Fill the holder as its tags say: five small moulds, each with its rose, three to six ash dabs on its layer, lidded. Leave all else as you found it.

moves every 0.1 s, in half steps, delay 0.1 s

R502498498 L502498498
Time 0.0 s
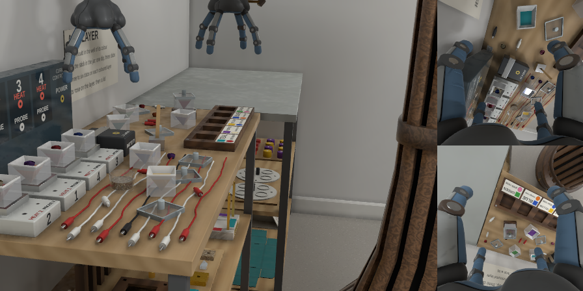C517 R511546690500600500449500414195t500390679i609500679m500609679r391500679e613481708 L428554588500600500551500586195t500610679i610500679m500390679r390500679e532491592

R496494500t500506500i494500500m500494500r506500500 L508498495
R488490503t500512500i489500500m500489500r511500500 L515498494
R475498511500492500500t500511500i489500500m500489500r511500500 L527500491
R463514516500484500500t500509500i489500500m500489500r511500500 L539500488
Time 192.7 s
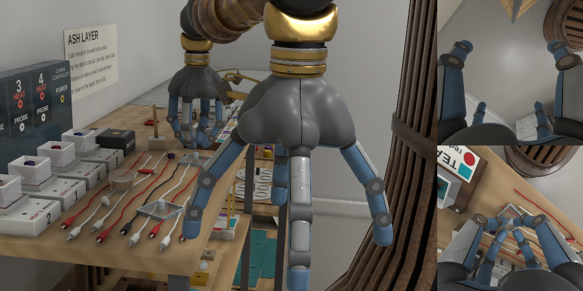C517 R490589560500600500467500406026t500477679i522500678m500523679r478500678e505493660 L522569392500600500503500600195t500610679i610500679m500390679r390500679e502510493

R502528502
R502530502
R502526502t500503500i498500501m500497500r502500501
R502516502t500506500i496500501m500495500r504500501
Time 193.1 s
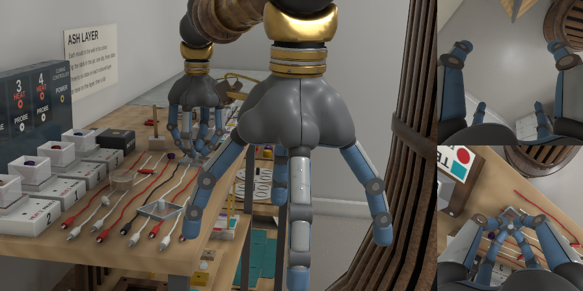C517 R490596560500600500467500406025t500478679i522500679m500523679r478500679e506496659 L521569392500600500503500600195t500610679i610500679m500390679r390500679e502510494

R502506502m500494500
Rt500506500i494500500m500494500r506500500
Rt500506500i494500500m500494500r506500500
Rt500506500i494500500m500494500r506500500
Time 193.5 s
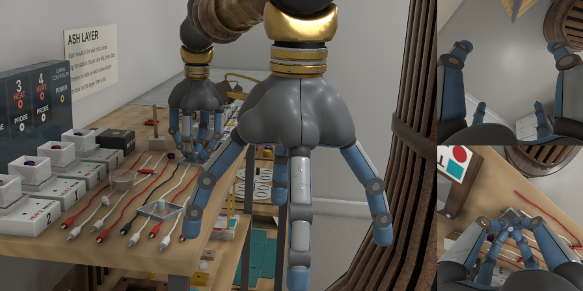C517 R490597560500600500467500406013t500484679i517500679m500517679r482500679e507496659 L522569392500600500503500600195t500610679i610500679m500390679r390500679e502510494

Rt500501499i493500499m500499499r506500499
Rt500503498i496500498m500495498r504500498
Rt500507496i492500495m500491495r508500495
R500498502t500510495i488500492m500486492r512500492
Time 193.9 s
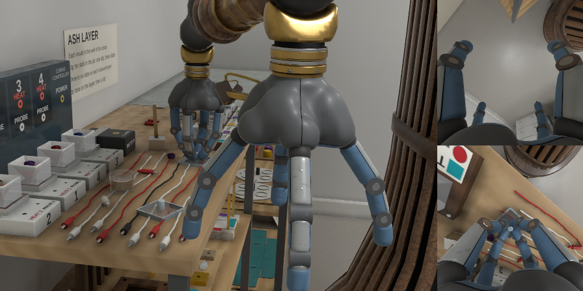C517 R490596560500600500467500406011t500485680i515500680m500516680r485500680e507496659 L522569392500600500503500600195t500610679i610500679m500390679r390500679e502510494

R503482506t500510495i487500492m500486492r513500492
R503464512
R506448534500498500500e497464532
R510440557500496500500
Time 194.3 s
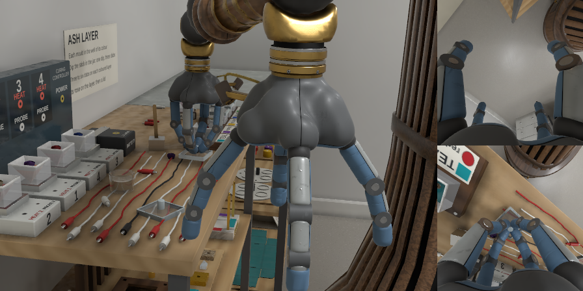C517 R490591562500600500467500406009t500487679i514500679m499515679r486499679e507495661 L521569392500600500503500600195t500610679i610500679m500390679r390500679e502510494

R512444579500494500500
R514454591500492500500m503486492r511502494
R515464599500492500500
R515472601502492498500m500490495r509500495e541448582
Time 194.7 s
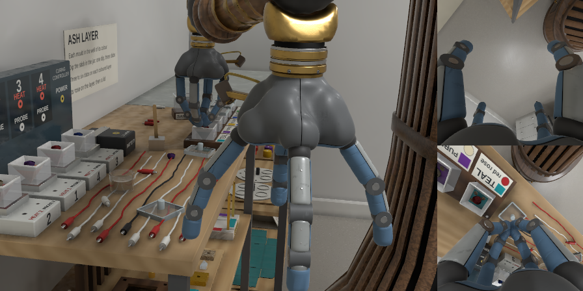C517 R493580580499600499472499404002t500490678i511500677m500511677r489500677e511484677 L522569393500600500503500600195t500610679i610500679m500390679r390500679e502510494

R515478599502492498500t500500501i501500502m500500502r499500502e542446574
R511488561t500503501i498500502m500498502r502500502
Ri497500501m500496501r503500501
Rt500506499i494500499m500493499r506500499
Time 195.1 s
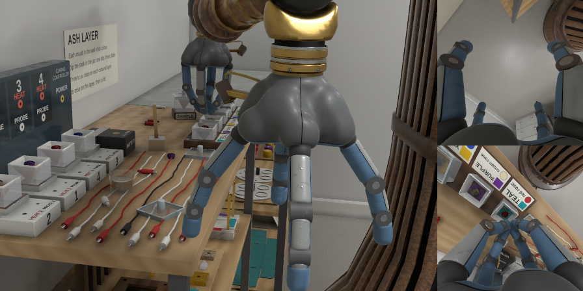C517 R495576597500600500476500403004t500489680i513500680m500512680r487500680e521475693 L522569393500600500503500600195t500610679i610500679m500390679r390500679e502510493

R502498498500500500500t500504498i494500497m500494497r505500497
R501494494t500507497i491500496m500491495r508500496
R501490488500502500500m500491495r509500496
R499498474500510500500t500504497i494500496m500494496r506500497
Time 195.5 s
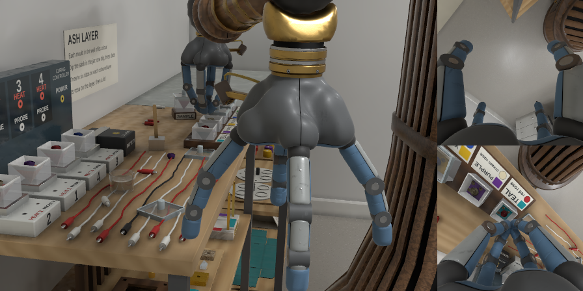C517 R495575595500600500476500403002t500490681i512500680m500511681r488500680e521475693 L521569393500600500503500600195t500610679i610500679m500390679r390500679e502510494

R496510460500518500500t500496498i502500498m500502498r498500498
R495520456500524500500t500489499i509500498m500510498r491500498
R498524458500530500500t500485501i511500499m501511499r489500499
R498524462500532502500t500491500m500509500
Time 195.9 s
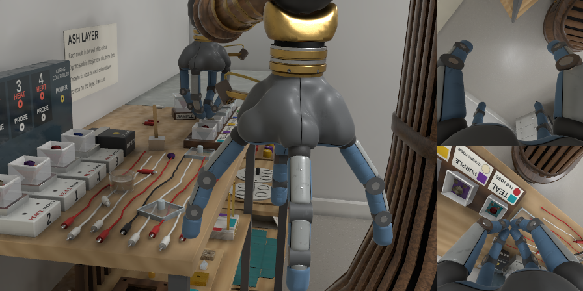C517 R494578587500600500462500408013t500483679i515500678m500515678r485500678e518481686 L521569393500600500503500600195t500610679i610500679m500390679r390500679e502510494

R496524464500530502500
R498528466500530500500m500502500
R498532466500530500500
R497530474500522502500
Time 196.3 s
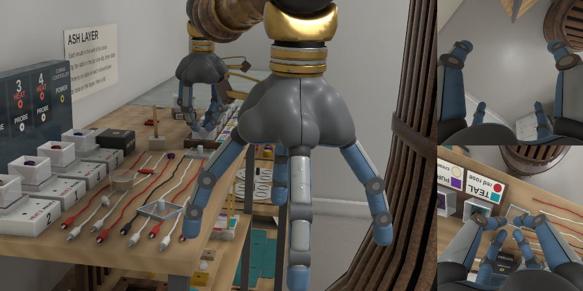C517 R493585579501600500441500420026t500477679i523500679m500522679r477500679e517491679 L522569393500600500503500600195t500610679i610500679m500390679r390500679e502510494

R500524484500514502500e498518480
R501514492
hold
hold
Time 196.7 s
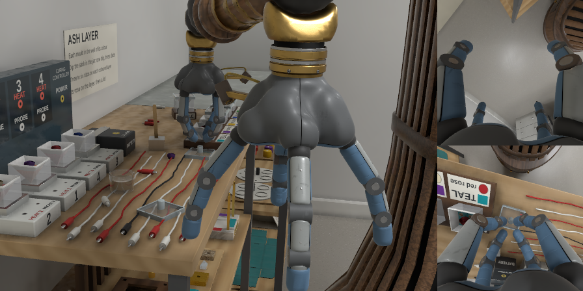C517 R492589575500600501433500425026t500477679i523500679m500522679r477500679e517496674 L521569392500600500503500600195t500610679i610500679m500390679r390500679e502510494

R502512502498504500500
R502528500498508500500
R502532500
R502526502t500503500i497500500m500498500r503500500
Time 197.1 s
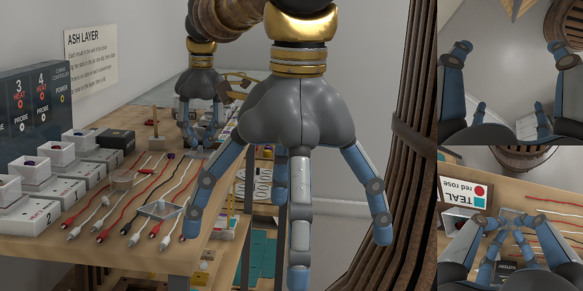C517 R492593575500600500431500428026t500477679i523500679m500522679r477500679e519499674 L522569393500600500503500600195t500610679i610500679m500390679r390500679e502510494

R504516502t500505500i495500500m500495500r505500500
R502506500t500505500i495500500r505500500
Rt500506500i495500500m500495500r506500500
Rt500505500i494500500m500495500r506500500
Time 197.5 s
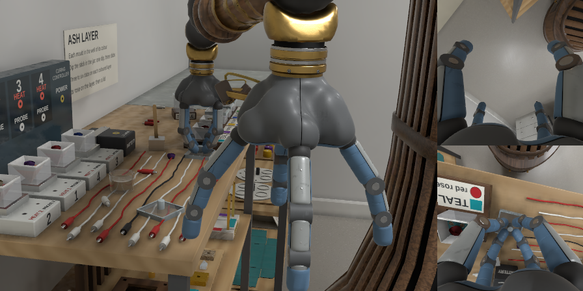C517 R492597575500600500431500428017t500482679i519500679m500518679r481500679e519501673 L522569392500600500503500600195t500610679i610500679m500390679r390500679e502510494

Rt500506500i494500500m500495500r506500500
Rt500506500i494500500m500494500r506500500
Rt500502498i497500498m500497498r504500498
Rt500505496i492500495m500492495r508500495
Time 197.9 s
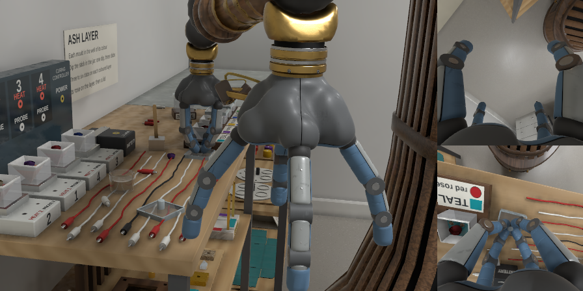C517 R492596575500600500431500428010t500486681i515500681m500516680r485500681e519501673 L522569392500600500503500600195t500610679i610500679m500390679r390500679e502510494

Rt500508494i488500492m500488492r513500492
Rt500509495i487500492m500487492r513500492
R502496502m500488493
R502480504
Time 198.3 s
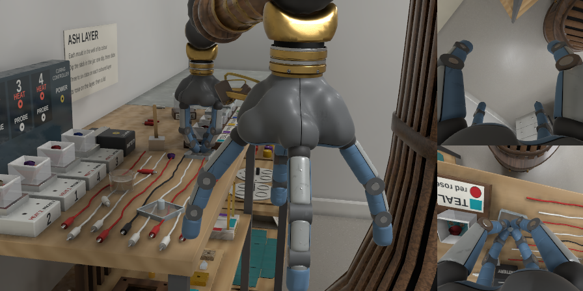C517 R492596575500600500431500428009t500486679i514500679m500515679r486500679e519501673 L521569393500600500503500600195t500610679i610500679m500390679r390500679e502510494

R503460506
R504438520
R508424537500498500500e498454540
R509426561500496500500
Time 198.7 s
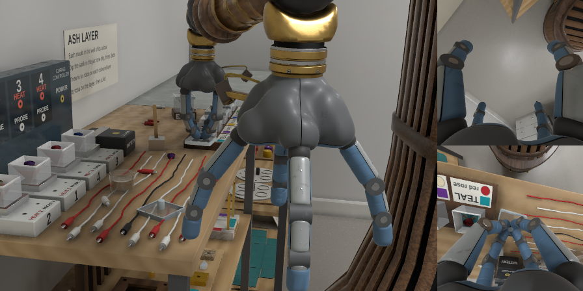C517 R493586578500600499431499428009t500486679i514500679m500515679r486500679e519497676 L521569392500600500503500600195t500610679i610500679m500390679r390500679e502510494

R511438581500494500500
R514456595500494498500
R515472603500494498500
R515484605502494500500
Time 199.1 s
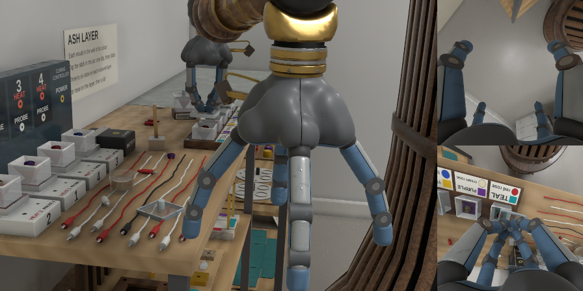C517 R495574596500600499434499425009t500486679i514500679m500515679r486500679e526485692 L522569393500600500503500600195t500610679i610500679m500390679r390500679e502510494

R515494603502494500500e563452566
R514504591e558458554
R512510577500498498500
R508512555
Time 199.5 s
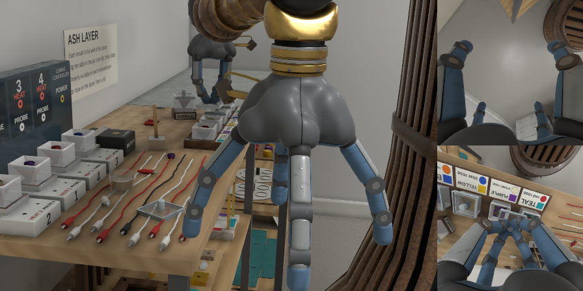C517 R498574618499600499437499422009t500486679i514500679m500515679r486500679e542475707 L522569393500600500503500600195t500610679i610500679m500390679r390500679e502510494

R506512534
R503506514
hold
hold
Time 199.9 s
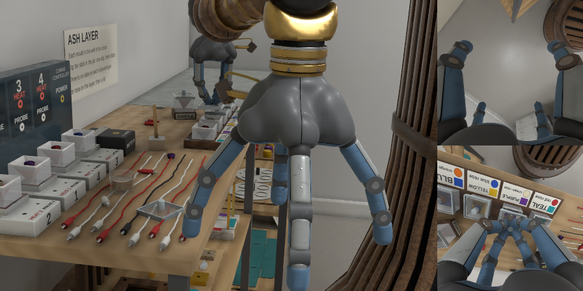C517 R499576625500600499437499422009t500486679i514500679m500515679r486500679e548473711 L522569393500600500503500600195t500610679i610500679m500390679r390500679e502510494

hold
hold
Ri489499494
R502500498
